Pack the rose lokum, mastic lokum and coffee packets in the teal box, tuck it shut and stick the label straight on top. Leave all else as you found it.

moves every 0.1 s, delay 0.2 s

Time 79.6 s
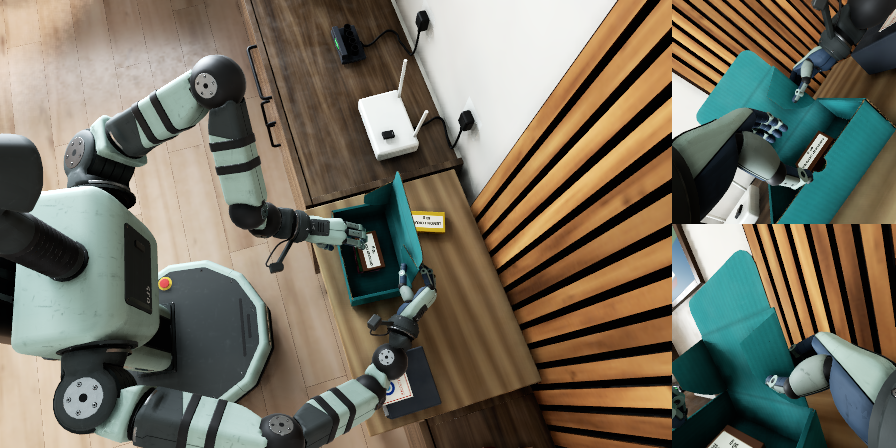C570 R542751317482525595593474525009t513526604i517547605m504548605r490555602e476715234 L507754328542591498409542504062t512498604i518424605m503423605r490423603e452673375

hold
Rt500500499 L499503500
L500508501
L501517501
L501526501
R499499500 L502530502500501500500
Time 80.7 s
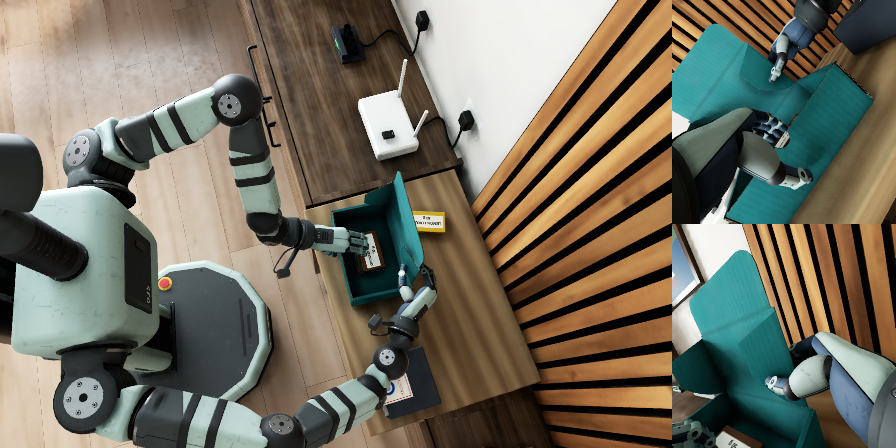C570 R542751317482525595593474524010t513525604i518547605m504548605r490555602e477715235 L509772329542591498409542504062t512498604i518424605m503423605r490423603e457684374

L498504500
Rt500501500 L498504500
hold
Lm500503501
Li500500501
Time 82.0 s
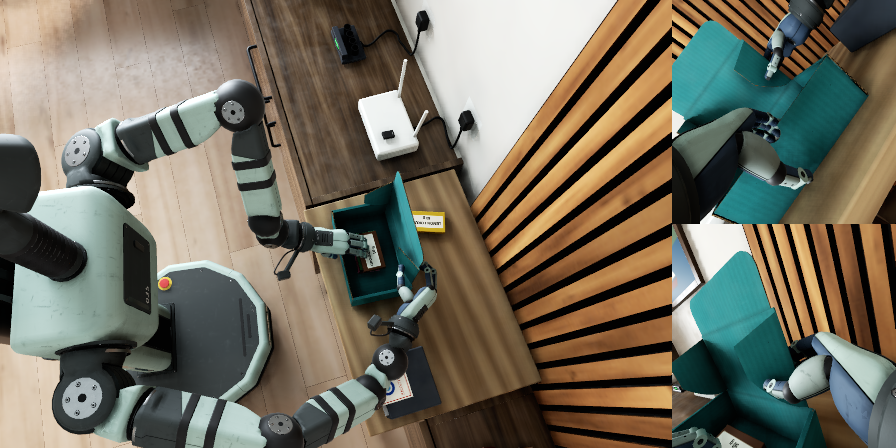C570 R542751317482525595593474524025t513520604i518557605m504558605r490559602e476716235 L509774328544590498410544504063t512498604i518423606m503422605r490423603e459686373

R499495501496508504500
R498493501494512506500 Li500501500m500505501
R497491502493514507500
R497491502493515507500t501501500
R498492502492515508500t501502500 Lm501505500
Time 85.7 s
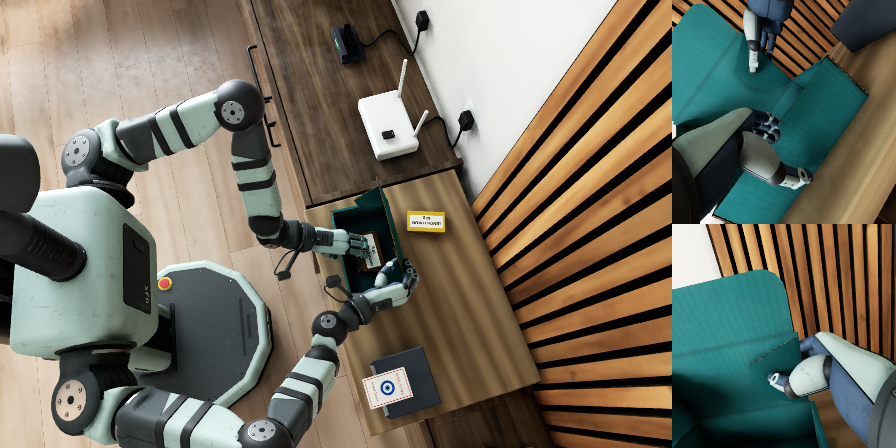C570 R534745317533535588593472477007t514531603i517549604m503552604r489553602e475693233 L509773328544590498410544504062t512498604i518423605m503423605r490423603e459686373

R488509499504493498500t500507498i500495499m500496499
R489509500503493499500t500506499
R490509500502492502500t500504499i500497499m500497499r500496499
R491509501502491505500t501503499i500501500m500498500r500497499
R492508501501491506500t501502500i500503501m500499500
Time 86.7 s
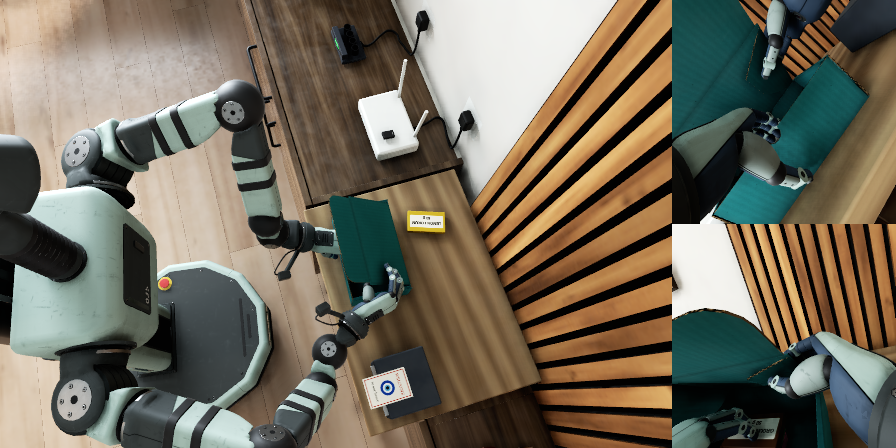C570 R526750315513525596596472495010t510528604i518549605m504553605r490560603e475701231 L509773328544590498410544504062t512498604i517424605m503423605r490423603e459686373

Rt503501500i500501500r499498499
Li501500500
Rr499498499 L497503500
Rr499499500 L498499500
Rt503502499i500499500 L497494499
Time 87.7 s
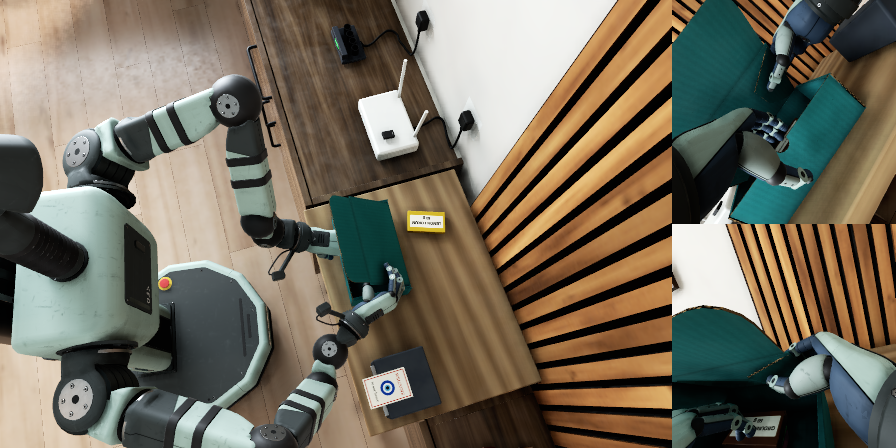C570 R526751315511525596596474496011t513528604i518549605m503554606r490563603e475701231 L506767325542591497409542506059t512498604i518423605m504430605r490423603e457683373

Rr500496499 L468472468501507502500
L472467470501506502500m500499500e485468474
L477461475500504502500e476461481
L484454483500502501500
Rt502505499r499497500 L493450490
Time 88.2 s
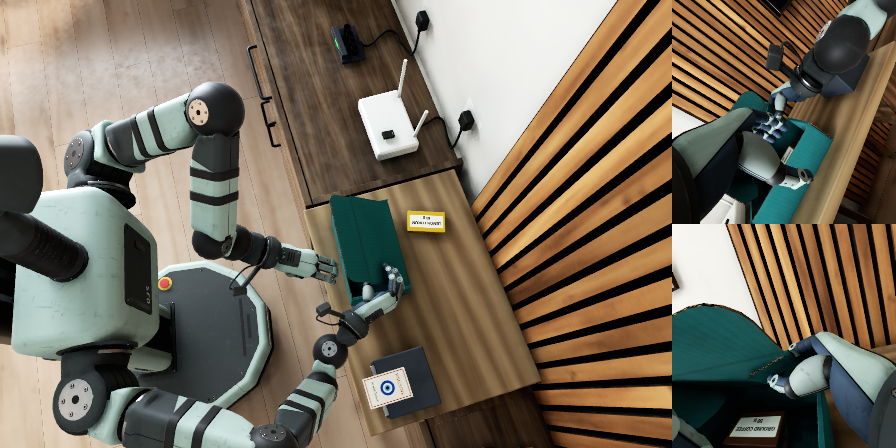C570 R526751316511525596596474496009t512529604i518547604m503554606r490562602e475701231 L490752309537593494409538519062t512498604i518423605m503423605r490423603e453670361

L505450500500498499500
L516454508500496498500
Rt502504499i500501500m500497499r500499500 L526462517500495498500
Rt502503499 L532470523499494498500e497503530
Ri500502500 L535479530499493497500e502509529
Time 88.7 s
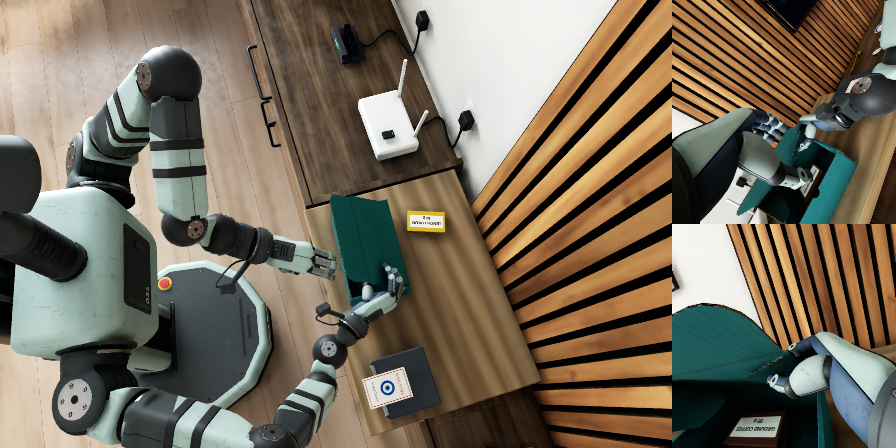C570 R526751316511525596596474496009t512529604i518547604m503554606r489563603e475701231 L492727308539592495409539517062t512498604i518423605m503423605r490423603e439655365

Rr500497499 L535488533499493498500e504511525
Rt502505499i500499500r500495499 L532503529499494499500
Rt502508498i500497499m500496498 L527516522499496499500
Rt502509497m500495498 L519519513
L511514506
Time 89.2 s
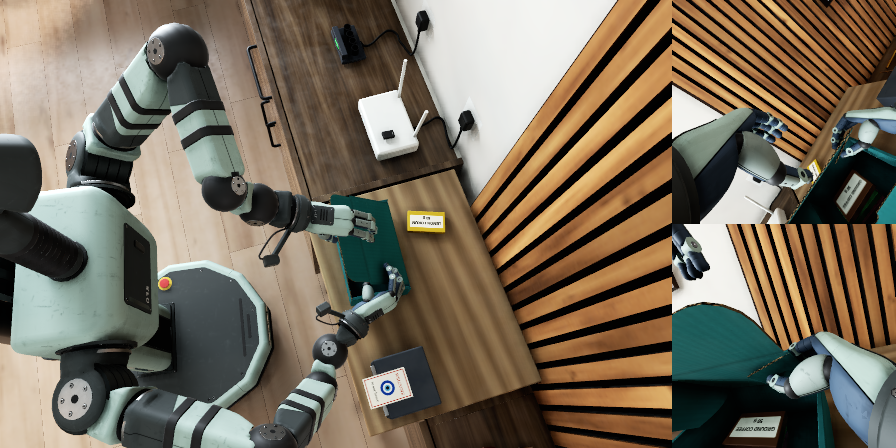C570 R526751316511525596596474496010t513528604i518548604m503554606r490562602e475700231 L511721322542591498409542506062t512498604i518423605m503423605r490423603e440658378

Rt502508498 L505509502
L502505501
hold
hold
Rt502506498i500500501r499498500 L499500501500499500500
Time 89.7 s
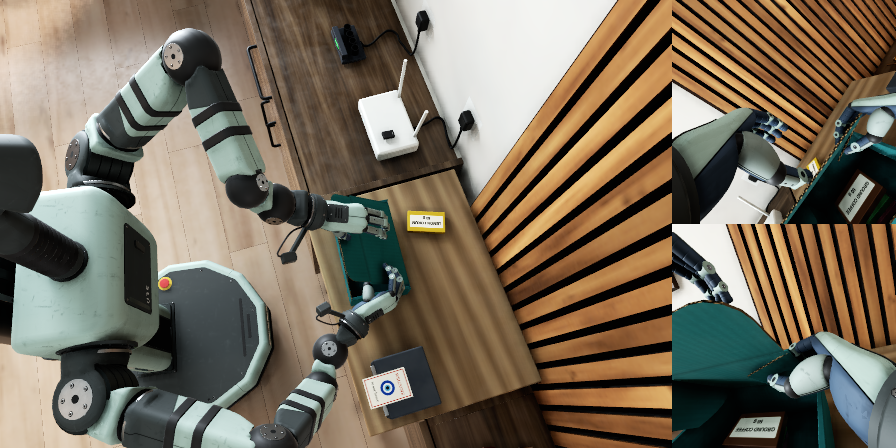C570 R526751316511525596596474496008t513529604i518546604m504554605r490562602e475701231 L516727325542591498409542505062t512498604i518423605m503423605r490423603e443663380

Ri500501500r499499500
Rt502505499i500501501m500496499 L499499500
Rt502503499m500497499 L498499500
R498502501500500500500r500496499 L496501499
R498502501500500499500t502502499i500501500m500498499r500498500 L493503499
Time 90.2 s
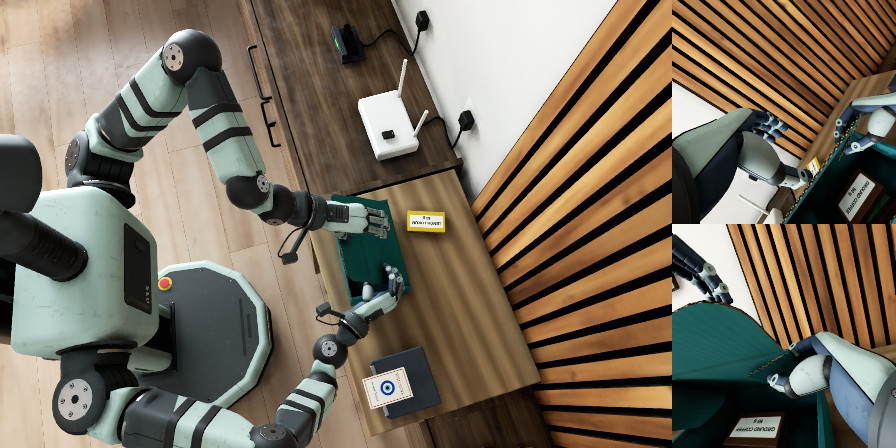C570 R526751316511525596596474496009t513529604i518548605m504554606r489563603e475701231 L516727325542591499409542504062t512498604i518423605m503423605r490423603e444663380

Rt501502500 L489506498
R497502501500500500500r500498499 L486509498
Rt501507498i500499499m500497499r500495499 L486513498
Ri500498499r500496499 L487516498
Rt503508498r500497500 L490519498t501503500
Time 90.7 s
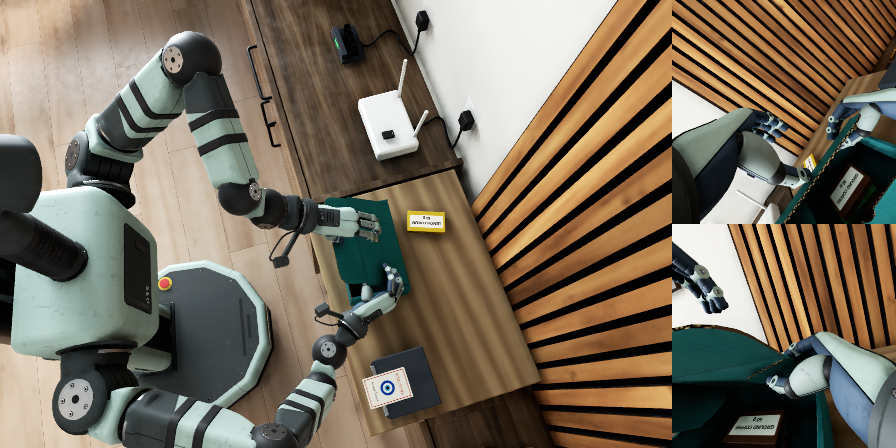C570 R525752315512524596596472496012t512527604i518549605m504554605r490563602e476702231 L511730324542591498409542504061t512496604i518423605m503423605r490423603e444663378

Rt505509498r500496499 L493519498
R500497501t506510497 L496520499t501505500
Rt507511497 L499521500e512515499
Rt507510497r500496499 L503520501t501505500
L506519503
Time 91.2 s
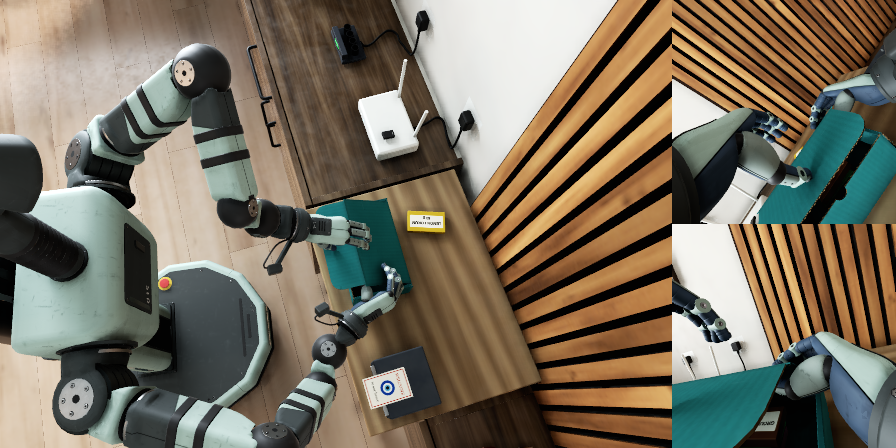C570 R525752316511525596596472496011t510526604i518547604m504553605r490563602e476702232 L508740323542591498409542504061t512496605i518423605m503423605r490423603e447666375

R498499501500500500500t506510497i500499500 L510517503500500503500
Rt506511497i500498500m500497499 L512515503500500508500
Rt506512496i499498499m500496498 L514513504500500512500
Rt506511497 L513511504501500515500t500499500
Rt505510497m500495499 L510507503500500513500
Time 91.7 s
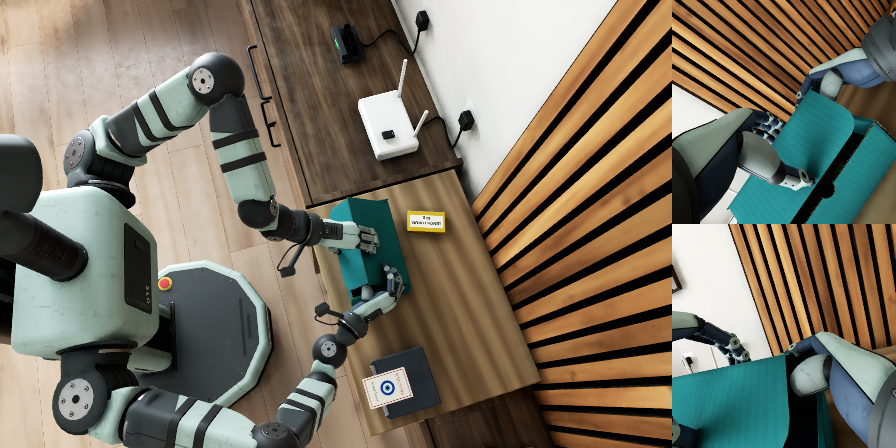C570 R526751316512524596596472496008t512529604i518546604m504554605r490563602e476702232 L513750324534594499406534504065t513501604i518423605m503423605r490423603e451672376

R499500500i500499500 L507504501500500509500t499495501i500503500m500501500r500502500
Rt506511497 L503502501500500505500t499491501i500505501m500502500r500505500
Lr500506500
Rt505509497i501500500r499498500
Rt504506498i500502500m499496498r499499500 Li500505500m500502500
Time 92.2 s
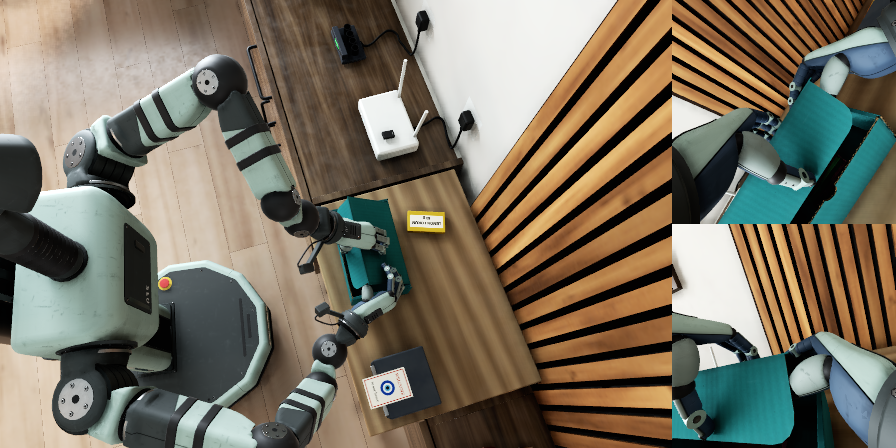C570 R526751316511524596596471496008t512529604i517546604m504553605r490563602e476702232 L517752325517598499402517504066t513501605i518422605m503424605r490426603e452674377

R498500500500500500500t503503499i500504501m499498499 L500502501
R497502500501500498500t502502500i500503501m500499500r500499500 L502506502500501499500
R496503500501501495500t503503499i500501500r500497499 L503510503
R496504500502501493500t503505499i500499500m500498499r500496499 L502510502500500499500
R496504500502500493500t503505499r500499500 L500507501
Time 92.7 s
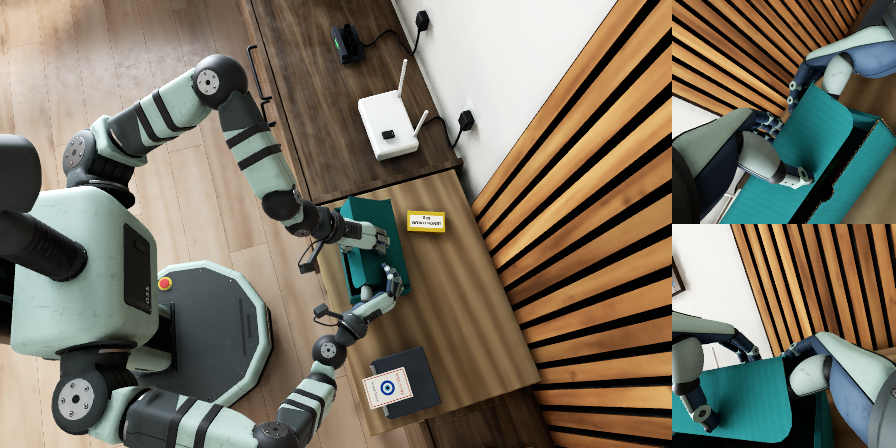C570 R525752316512523597595469496011t512528604i518549605m503554606r489564603e476703232 L518754325518598499402518505062t513499605i518424605m503425605r490429603e453675377

R496504500502500493500r500498500 L498506500t501494500
R496504500502500493500t503504499r500498500 L498506500500500501500
R496504500502500493500t503503499i500501500r500499500e499518500 L497506500
R497504500501500493500m500498500e499519500 L496505500t500496500i500502500
R498502500501500496500t503502499r500498500e499512500 L497504500t499498500i500501500m501500500
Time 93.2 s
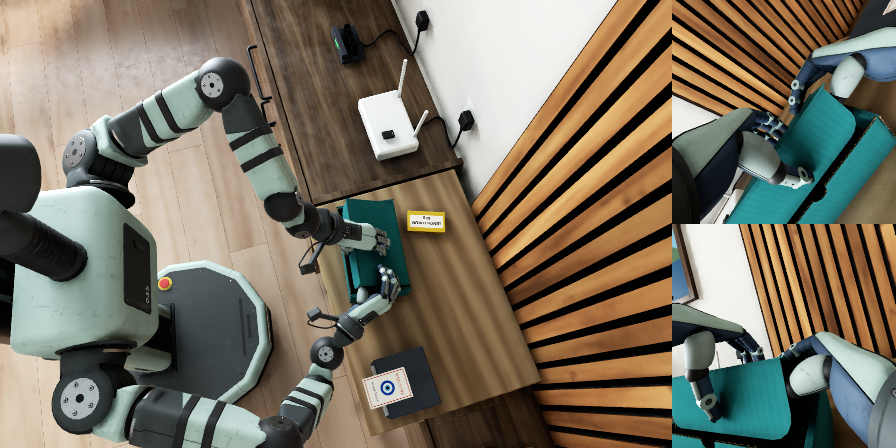C570 R524754316515518597590456494011t512528604i517548604m503554605r489564602e476712234 L518756325519598499402519505062t513499605i518425605m503425605r490429603e453677377

R498500500t503504499r500497499 Lt499499500i500500501
Rt503506499i500499500m500497499r500496499 Lt499500500
Rt503508498i500498500
R499499500500500500500m500496499
Rt504507498m500497499r500499500 Lt499494501i500503500m500502500
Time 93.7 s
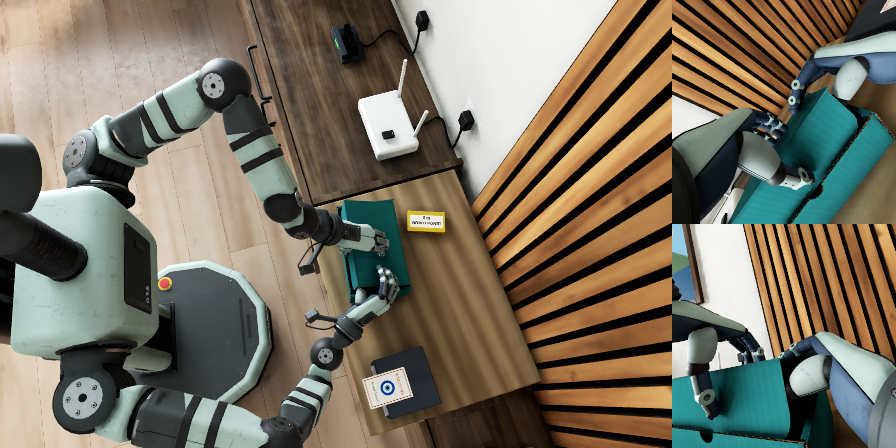C570 R523755315516516597587452494011t512527604i517549605m503554606r489563602e476717233 L517757325519598499402519505064t513500604i518423606m504424605r490429603e454677377

Rt503505499i500501500m500498499 Lt499493501i500504500
R499500501t502502500i500501500m500499500r500499500 L499502501501501501500
Rt499500500m500499500r500499500 L499503502501503501500m500503500
Rt500499500m500501500r500501500 L500503503500504500500i500504500
Ri500501500 L500504503500504500500
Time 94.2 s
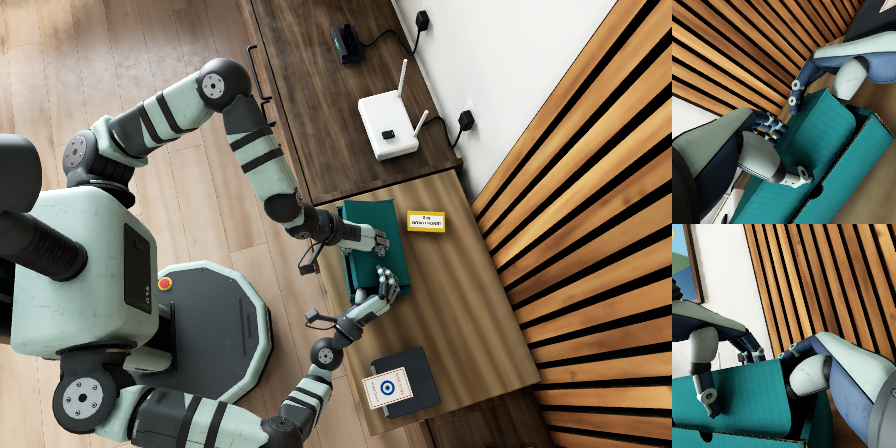C570 R523756315516516597587452494011t511527605i517548604m503554606r490563602e476717233 L517757325519598499402519506062t514498605i518424606m504424605r490429603e454677377

R500500501t501500500m500502500r500502500 L500503503500503500500i500503500
Rt501499500i500502500m500502500r500502500 Lm500501500
R500499499t502495500i500506501m500505500r500505500
R499499496t502492500i500510501m500506500r500506500
R500499492t503492499i500509500m500504499r500504500 Lt498495500m500501501
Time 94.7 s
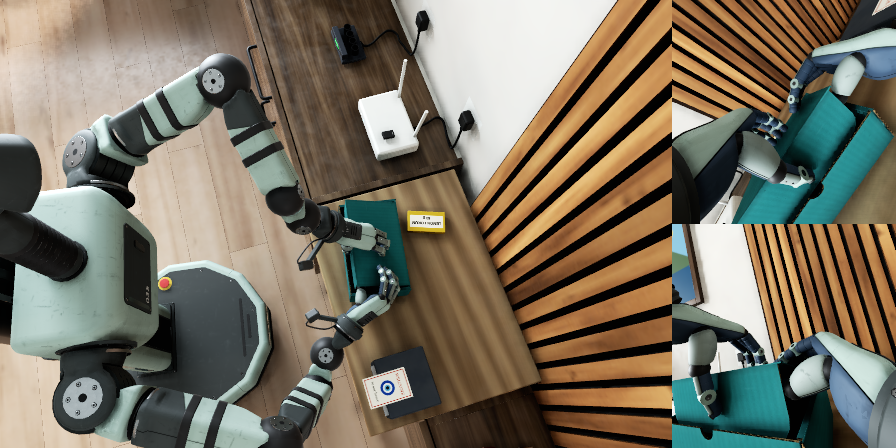C570 R523756315516516597587452494016t510524605i517550605m503556606r489566602e476717233 L518758326520598498403520510062t514499605i517425605m503425605r490429603e453678380

R501499488t503494499i500506500r500501500 Lt497496500i501502500
R502500485t502496499r500499500e495504485
R501500484r500498500e494504483 Lt498497500m500500501
R501500481t501500500r500497500e495502486 Lt498498500i500501500
R501499479t501502500r500497500e495499487
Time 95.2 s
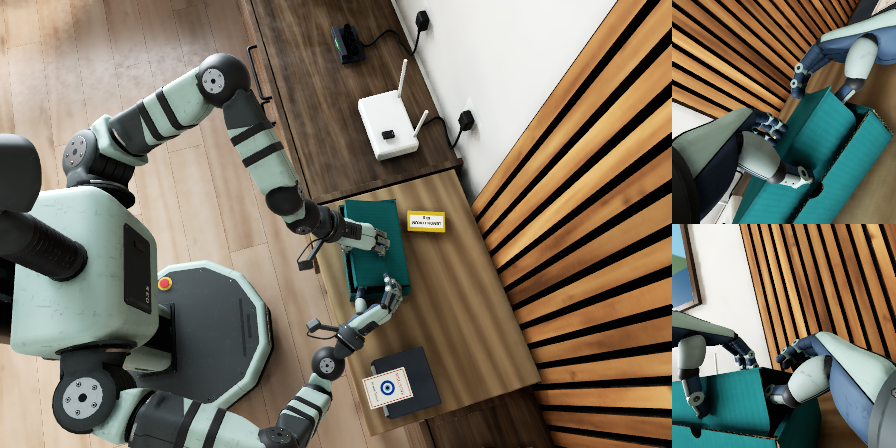C570 R524756310516516597587452494034t513514604i518560605m503561605r489570602e475717229 L518758326520598498402520510062t514499605i518424605m503425605r490429603e453678380

R501495476t500504501r500497500 L497502500500501499500t498499500
R500488474t499504501r500497500 L494503500500501498500
R497481476r500497500 L491502499500500501500t498498500m500502499
R493475480r500497500 L489498499501500508500t499494500i500503500m500504499
R490473484r500497500 L488497498501500511500t500492501i500504501m500503500
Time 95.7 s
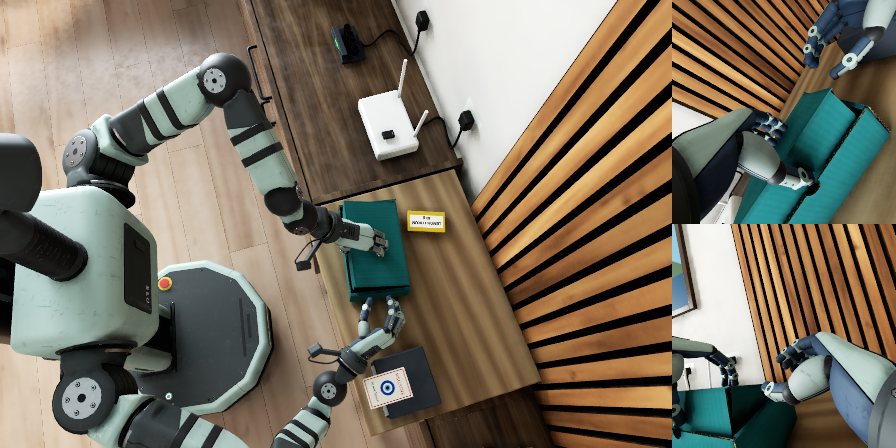C570 R525753297516516597587452494031t513517605i518560605m503561605r489565602e472714220 L517759326521598498403521511065t513500605i518424605m503422606r490429603e453678380

R489474487500500500500r500497500 L488499499501500510500t501500500i500499500m500499500r500494500e500500498
R491479491 L489503499501500507500i500497500
R494486495 L491506500
R496493498 L495505500500500501500
R498498500 Lm501501500
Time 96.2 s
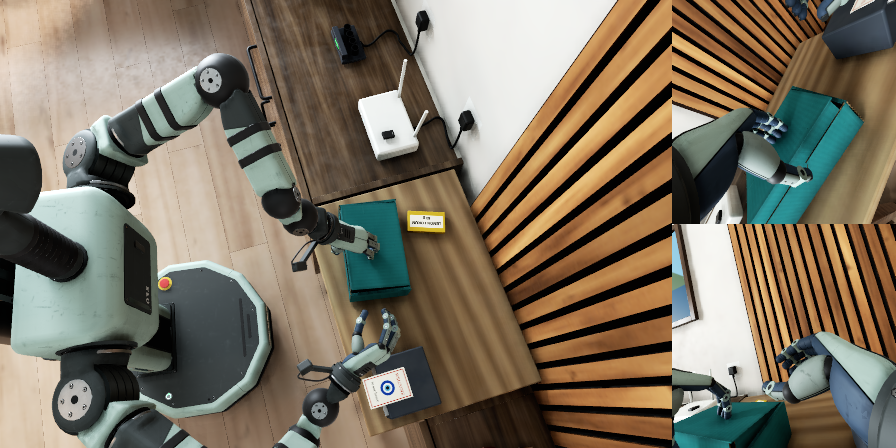C570 R521740290516516597588452494030t513518605i518560605m503561605r490561602e466703211 L511759325506600500401506511062t513497605i518423605m503422605r490424603e453677379

R499499501 Li500501500
hold
L498501501
L496504501500501500500
L495507502500502500500m500501501
L496508503500502500500
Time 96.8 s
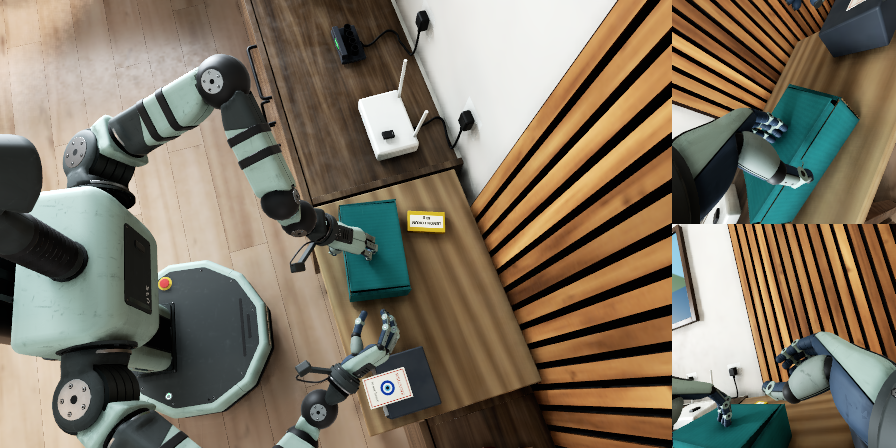C570 R520739289516516597588452494030t513518605i518560605m503561605r490561602e465702210 L510760325506600500401506511062t513498605i518424605m504422605r490423603e453677379

L497506502
L498504501m500502500
hold
hold
L498499502499501502500
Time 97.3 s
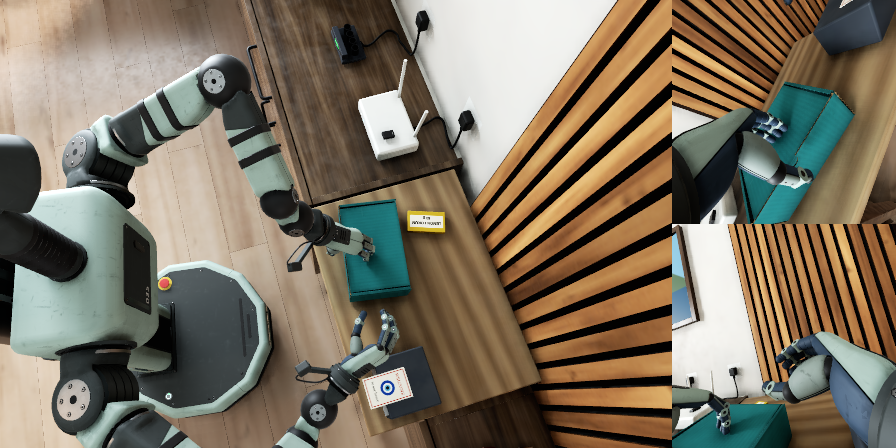C570 R520739289516516597587452494030t513518605i518560605m503561605r490561602e465702210 L509763325507600500401507513062t513498605i518424605m504422605r490423603e453678380

L498492503497503502500
L498481506495504502500m499503500
L499469509493505502500m499500500
L501467519491507503500m500499500
R498499500 L505471531490509504500
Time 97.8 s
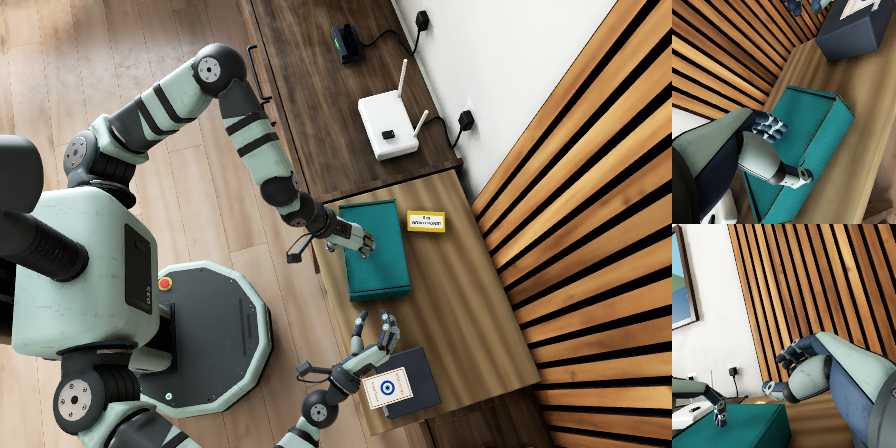C570 R520739289516516597588452494030t513518605i518560605m503561605r490561602e465702210 L509758327504600494402505517061t513498605i518424605m503425605r490423603e451677384

L510480543489510504500
L513489549488510504500
L514493552488510503500e484523531
L514494552489509503500
L513494550490509503500
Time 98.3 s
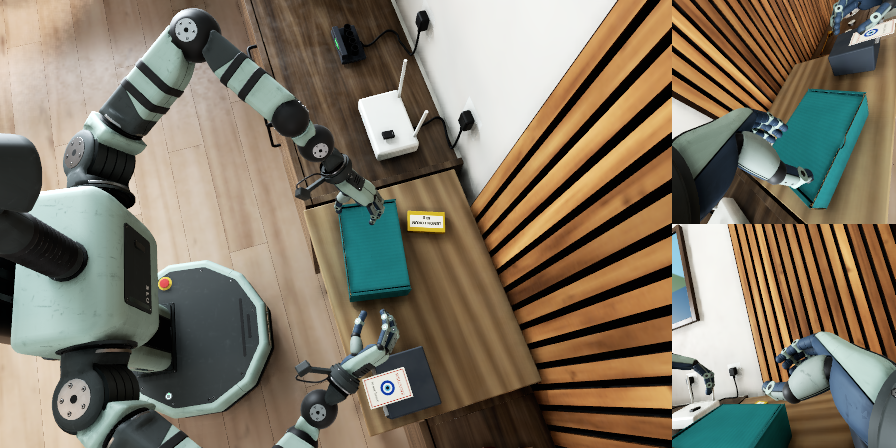C570 R520739289516516597588452494030t513518605i518560605m503561605r490561602e465702209 L514746346495597475406503533062t513498605i518424605m503424605r490423603e438679405

L512493546490508503500
L509495535492506503500
L505496523495504502500
L502498511498502501500
L500498503499501500500
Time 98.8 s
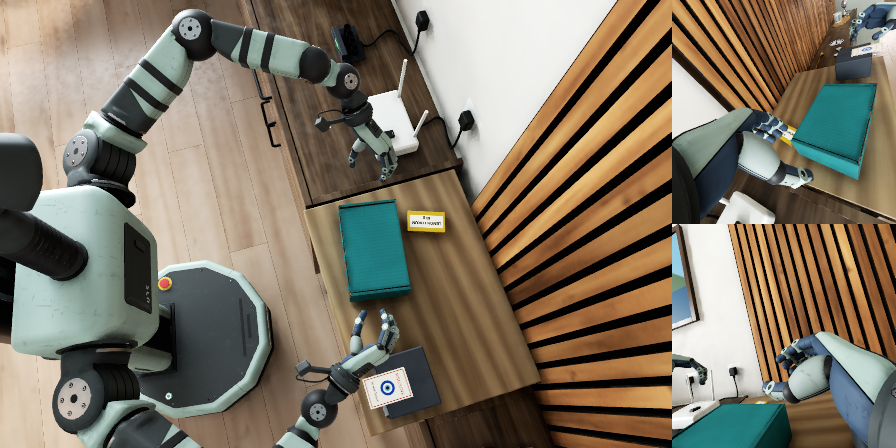C570 R520739289516516597588452494030t513518605i518560605m503561605r490561602e465702209 L520743369486591461411505545062t513498605i518424605m503424605r490423603e436687411

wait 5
L499500499
hold
hold
hold
L498499500
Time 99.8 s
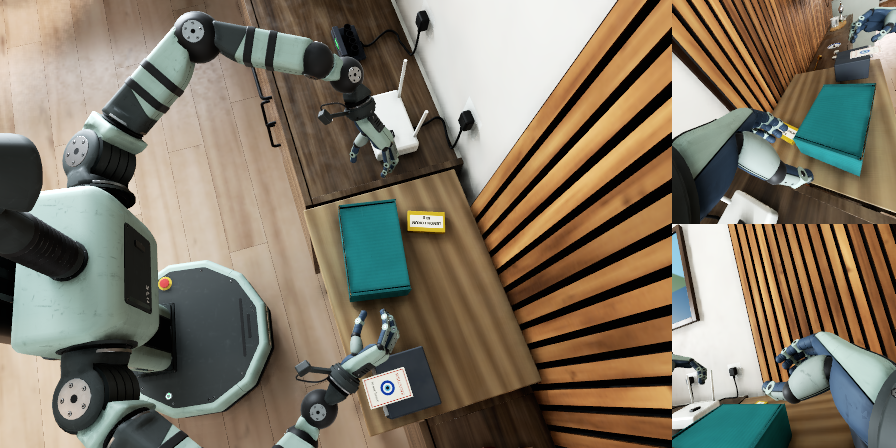C570 R520739289516516597587452494030t513518605i518560605m503561605r490561602e465702209 L521743371485590460412506547062t513498605i518424605m503424605r490423603e437687411

L497499503500499500500 B500500497
L495499508500498500500 B500500492
L492499512500498500500 B500500488
L490499515500497500500 B500500485
L490500517500496500500 B500500482
L489500519500496500500 B500500480
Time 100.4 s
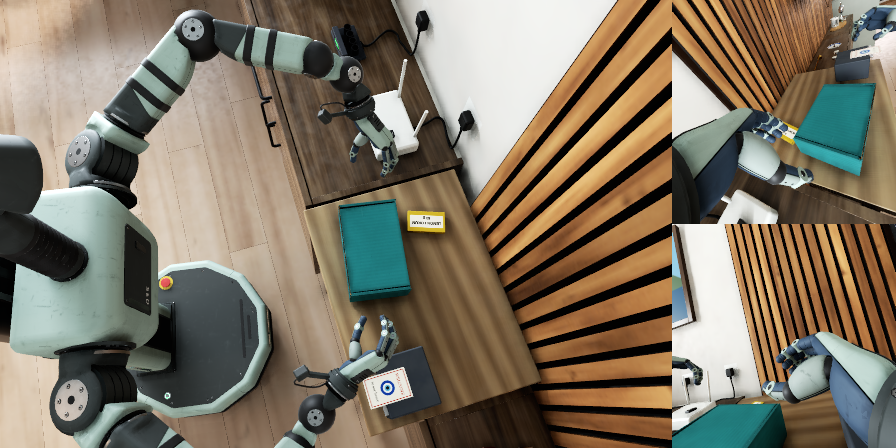C570 R520739286518516597587452492030t513518605i518560605m503561605r490561602e463702208 L521743371485590460412505546062t513498605i518424605m503424605r490423603e437687411

L488499520500496500500 B500500479
L488499519500496500500 B500500479
L489500518500497500500 B500500481
L491499515500497500500 B500500483
L492499513500497500500 B500500486
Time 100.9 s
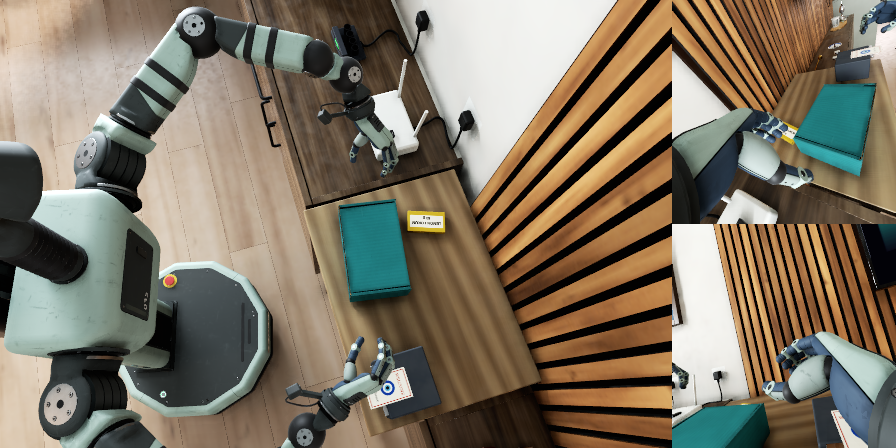C570 R518739275526516595586452485030t513518605i518560605m503561605r490561602e456702202 L521743371485590460411506546062t513498605i518424605m503424605r490423603e437688413

L494499509 B500500490
L496500505501499500500 B500500495
hold
L499499500500500500500
hold
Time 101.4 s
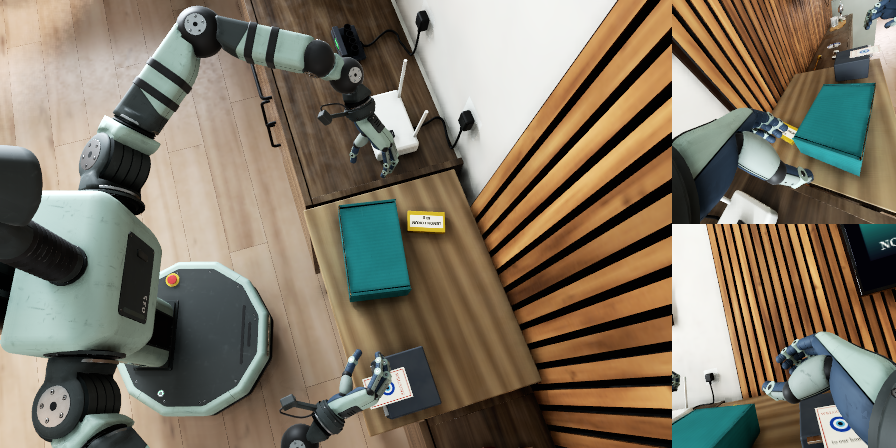C570 R517739270529516594586452482030t513518605i518560605m503561605r490561602e451702199 L521743371485591461412505546062t513498605i518424605m503424605r490423603e438688414

hold
hold
R498501499499500499500
R497504497496501498500e495506494
R495509494492503496500e487511486
R492512490488504493500e479517479
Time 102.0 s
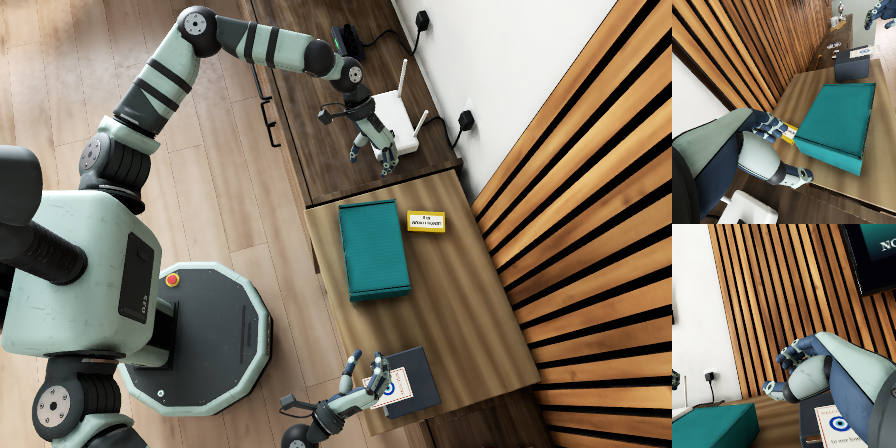C570 R517740270529518594585451482030t513518605i518560605m503561605r490561602e451702199 L521743371484590460412505547062t513498605i518424605m503424605r490423603e438688414

R490513487485504490500e474520476
R488511482481503488500e468519475 Le503498498
R487510478479503487500e462517476
R486507476478503486500e460514478
R486504475479502487500e463509483
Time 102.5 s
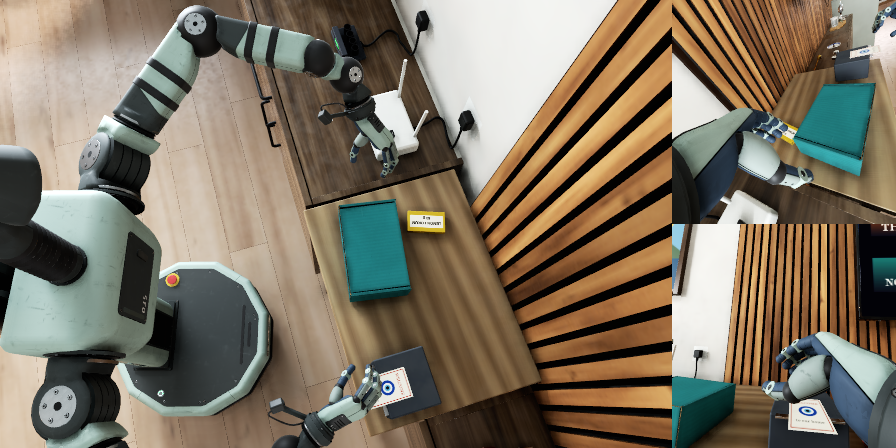C570 R513747263540536584575434493030t513518605i518560605m503561605r490561602e439710188 L521743371484590460412505547062t513498605i518424605m503424605r490423603e438688414

R487502478481501488500e468505487
R490501483485501491500e475503491
R494500490491500495500
R497499496
hold
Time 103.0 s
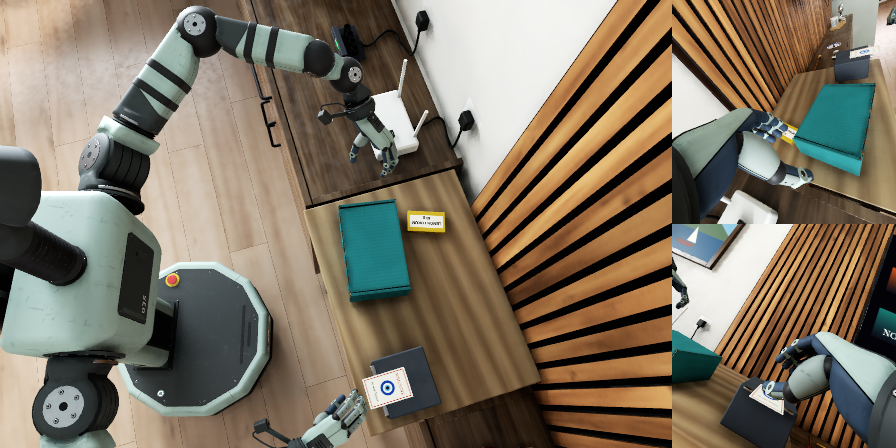C570 R507749251552553567560421516030t513518605i518560605m503561605r490561602e420715179 L521743371485590460412505547062t513498605i518424605m503424605r490423603e438688414

hold
hold
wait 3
R499499499
hold
hold
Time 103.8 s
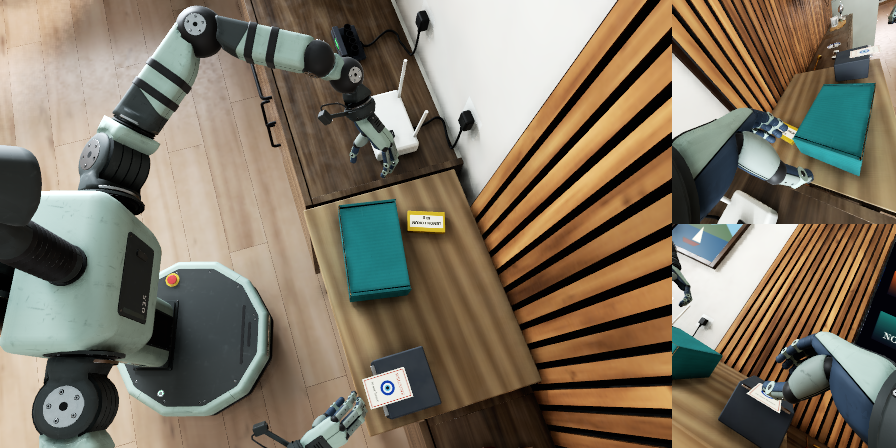C570 R507749251552553567559421517030t513518605i518560605m503561605r490561602e419714178 L521743371484590460412505547062t513498605i518424605m503424605r490423603e438688414

hold
R500504501500500498500t500502500i500498500m500498500r500498500 Lt500497500i500504500m500503500r500502500
R502510501501500496500t500506499i500497500m500499500 Lt500494500i500507500m500507500r500506500
R504518502502501493500t500502500i500499500 Lt500491500i500510500m500510500r500509500
R507524502502501490500m500499500 Lt500489500i500511500m500511500r500510500
R510525503502500490500 Lt500489500i500511500m500511500r500511500
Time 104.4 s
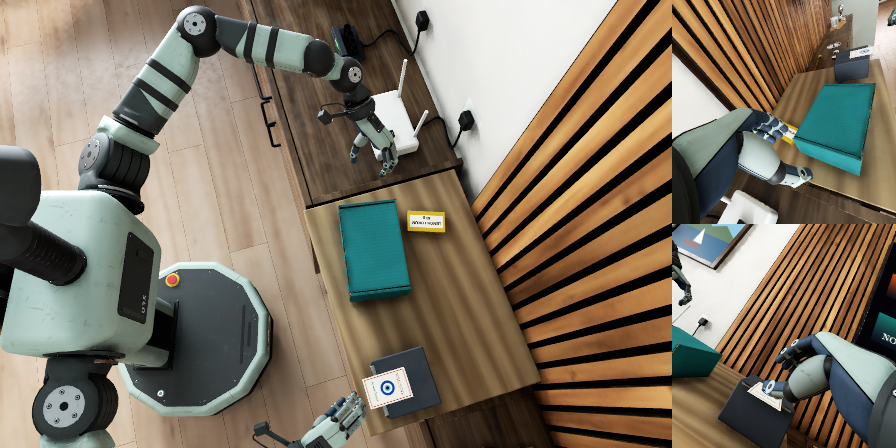C570 R508751251553552567557420516027t513520605i518559605m503560605r490560602e421715179 L521743371485590460412505547056t513495605i518427605m504427605r490425603e438688414

R512520504502500492500 Lt500490500i500511500m500511500r500511500
R513511505 Lt500490500i500505500m500505500r500511499
R513503505501501498500 Lt500497500i500505500m500506500r500506499
R514500505 Lt500496500i500504500r500504500
R513500504 Lt500496499i500503499m500502499
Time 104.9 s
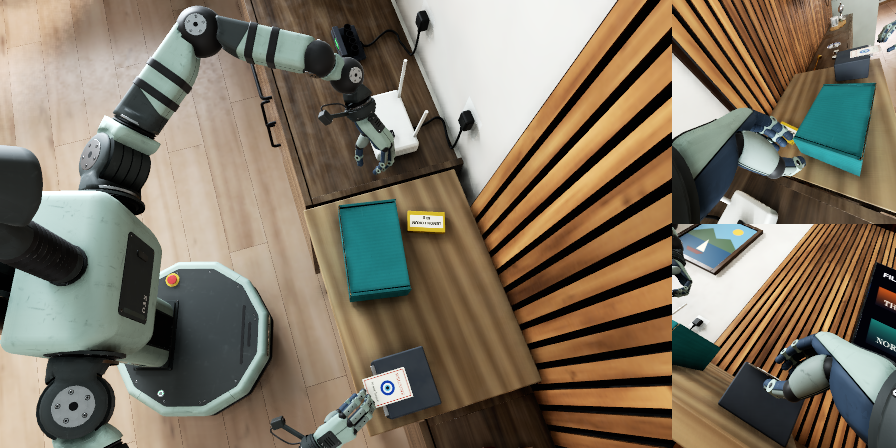C570 R514762252560541569546412513026t513521605i518559605m503559605r490559602e434725186 L521743371484590460412505547024t513480605i518443605m504443606r490442602e438688414

R510500502499500500500 Lt501485495i499508497m500504498
R505500501 Lt500498500i500501500m500501500
R501499501 Lt500496499i500502500m500502500
Lt501491497i500505499m500503499
R499499500 Lt499504501i500498501m500499500
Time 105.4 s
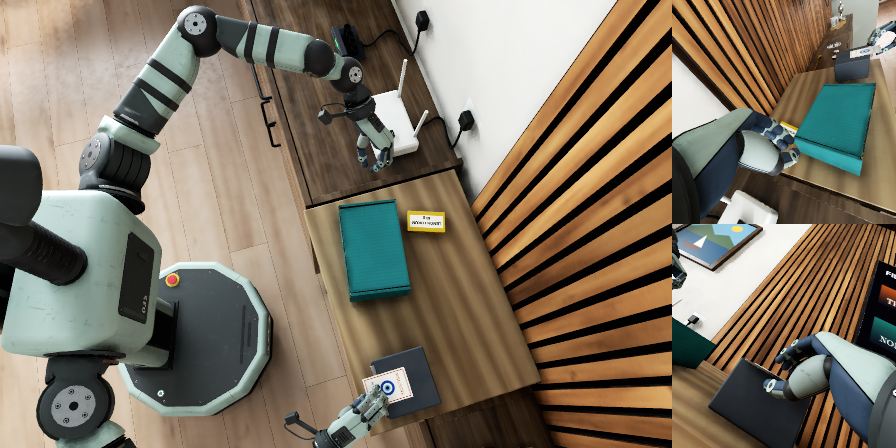C570 R520762254561541568545412513026t513521605i518559605m503559605r490559602e438727190 L521743371484590460412505547008t514469602i517450604m504448604r490446602e438688414

Lt499507502m500498501
Rt500502500i500498500m500499501r500498500
Rt500505500i500495500m500496501r500495500
Rt500505500m500495500r500495500 Li500499500
Rt500505500i500495500m500494500r500494500
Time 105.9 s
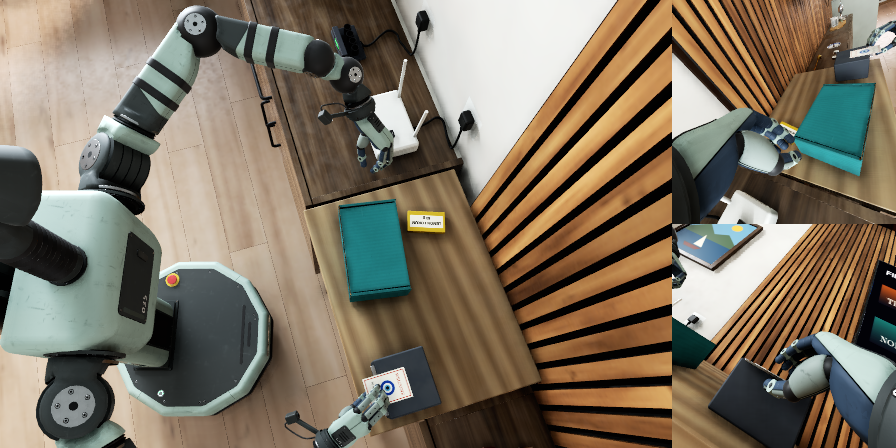C570 R520762254561541568545412513025t513521605i518558605m503559605r490559602e438727190 L521743371485590460412505547014t513473604i518448605m504447605r490446602e438688414

Rt500505500i500495500m500494500r500494500
Rt499505500i500495500m500494500r500494500
Rt499505500i500495500m500494500r500494500
Rt500505500i500495500m500494500r500494500
Rt500505500i500494500m500494500r500494500
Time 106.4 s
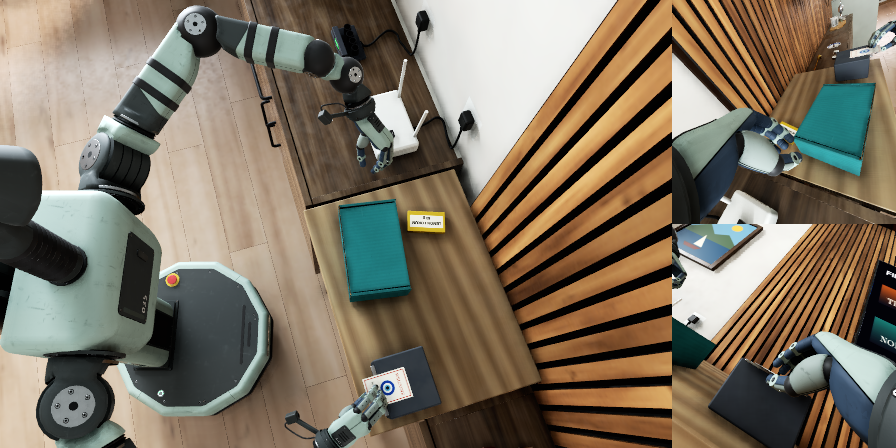C570 R520762254561541568545412513009t513529605i518551605m503550606r490549602e438727190 L521743371484590460412505547015t512474604i518447605m504447605r490446602e438688414

Rt500506500i500494500r500499499
Rt500504499i500498499m500498499r500497499
Rt501506497i500499498m501498498r501496498
Rr501497499
Rt501508498i500496499m500494498
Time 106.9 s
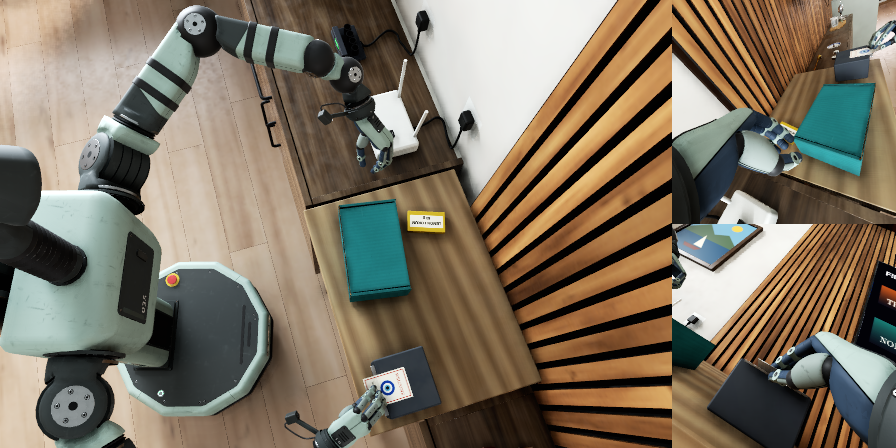C570 R520762254561541568545411513000t512533605i518544606m503545607r489546603e438727190 L521743371485590460412505547015t512474604i518447605m504447605r490446602e438688414

Rt500507498
hold
hold
R498499500
R498497499
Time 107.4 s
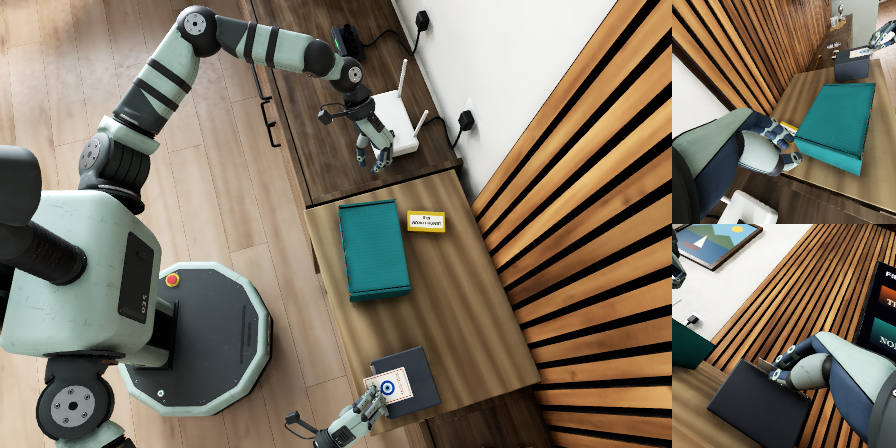C570 R520761254561541568545411513000t512534605i518543605m503545606r490546603e438727190 L521743371485590460412505547015t512474604i518447605m504447605r490446602e438688414

R496494499
R494491498 L498499500
R493489498
R494488499
R494487499500500501500
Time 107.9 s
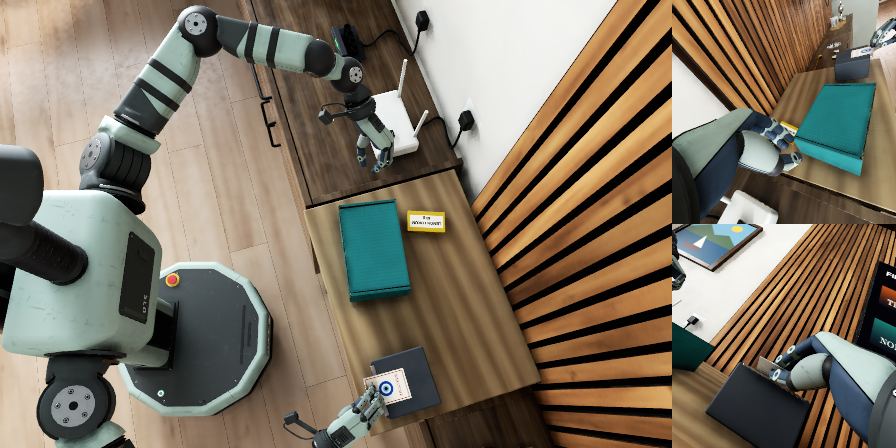C570 R519760254561541568545412513000t512534605i518544605m503543606r490543602e437725188 L521743371484590460412505547015t512474604i518447605m504447605r490446602e438688414

R493486498
R490485497500500502500
R488484496500500503500
R487484497499500504500
R488485502499500504500
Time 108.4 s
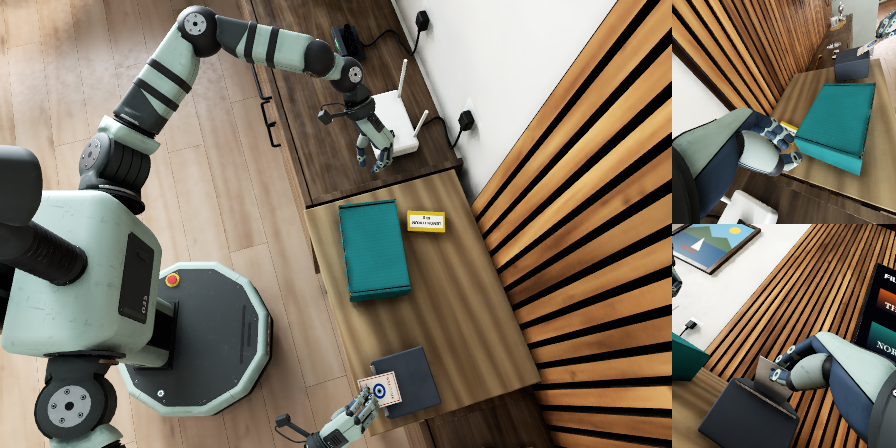C570 R516753253560542568547413513000t512534605i518544605m503543606r490543602e432720184 L521743371484590460412505547015t512474604i518447605m504447605r490446602e438688414

R494487518499501503500
R501491535499502502500e515501507
R505494546500502502500e526505513
R505496549500503503500
R505495548500503502500
